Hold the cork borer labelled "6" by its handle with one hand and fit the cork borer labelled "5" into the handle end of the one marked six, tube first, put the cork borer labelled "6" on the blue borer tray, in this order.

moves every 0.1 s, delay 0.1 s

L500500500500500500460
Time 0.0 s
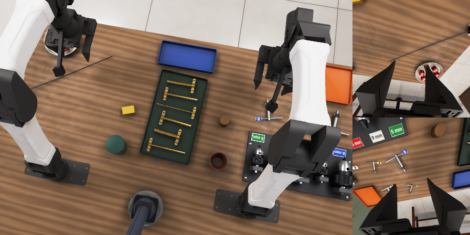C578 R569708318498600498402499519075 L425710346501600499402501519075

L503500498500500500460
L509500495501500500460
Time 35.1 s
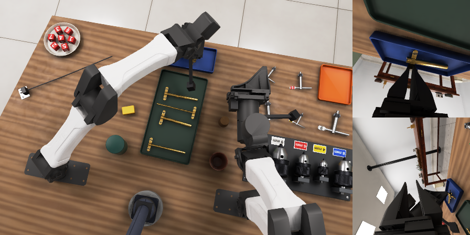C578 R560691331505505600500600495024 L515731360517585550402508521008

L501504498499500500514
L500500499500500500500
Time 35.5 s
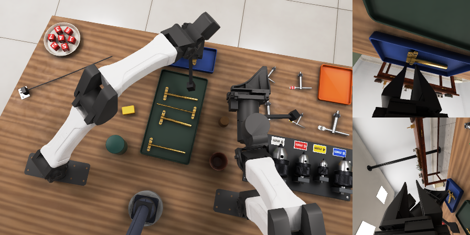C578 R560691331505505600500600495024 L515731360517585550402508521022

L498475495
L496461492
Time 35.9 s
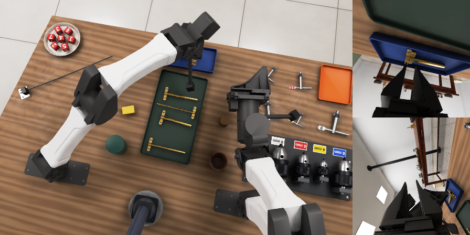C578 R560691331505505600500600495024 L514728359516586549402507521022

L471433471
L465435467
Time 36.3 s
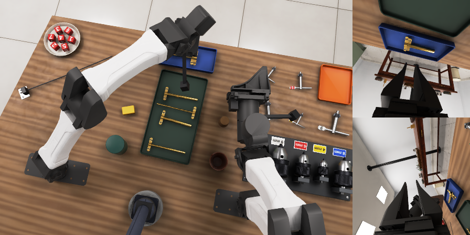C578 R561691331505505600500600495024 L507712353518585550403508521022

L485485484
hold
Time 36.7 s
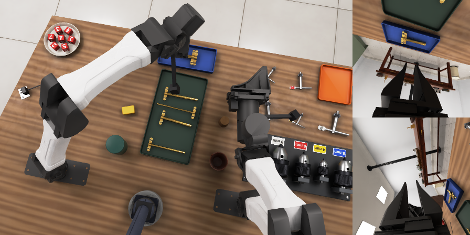C578 R561691331505505600500600495024 L502706350518585550403508521022

hold
hold
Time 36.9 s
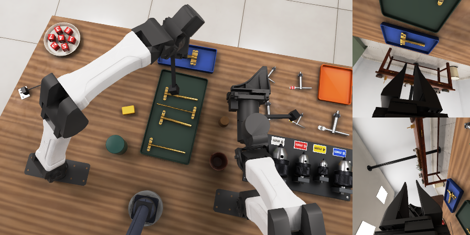C578 R561691331505505600500600495024 L502706350518585550403508521022

hold
hold
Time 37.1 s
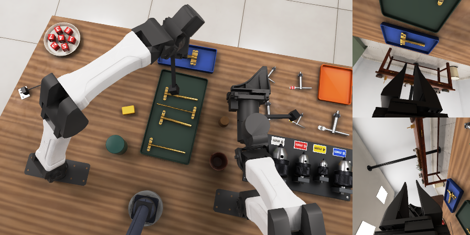C578 R561691331505505600500600495024 L502706350518585550403508521022

hold
hold
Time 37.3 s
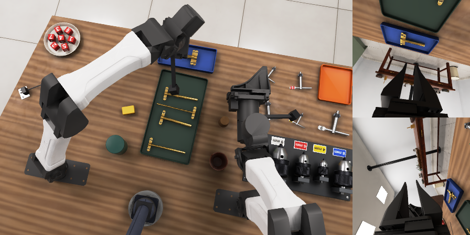C578 R561691331505505600500600495024 L502706350518585550403508521022

hold
hold
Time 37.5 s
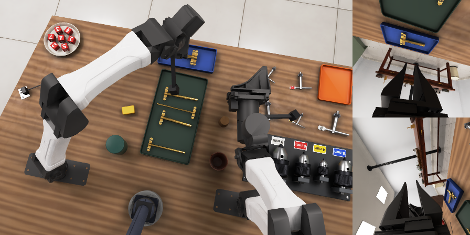C578 R561691331505505600500600495024 L502706350518585550403508521022

done
